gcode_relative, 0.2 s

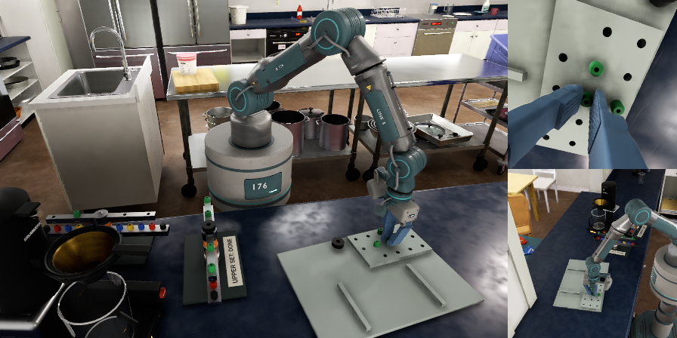R 554 234 35, 0 0 -100, -100 5 0, 14. Base. Camera 1120 -377 720, -81 29 -52, 34 94 -1

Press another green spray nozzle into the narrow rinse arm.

G91 G1 X0.0 Y0.0 Z0.0 A0.0 B0.0 C0.0 S0.0
